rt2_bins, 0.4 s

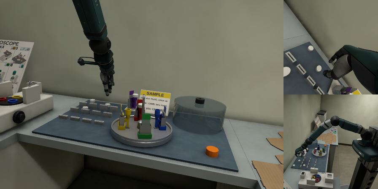R 709 -231 78, -3 -12 -99, 98 -19 -1, 18, tips 15 23 124, 15 70 125, 6 43 75. Base. Camera -186 -270 313, 96 -12 -26, -10 -99 7

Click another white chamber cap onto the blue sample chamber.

0 129 128 113 128 128 128 208 128 128 128 128 128 128 128 128 128 128 128 128
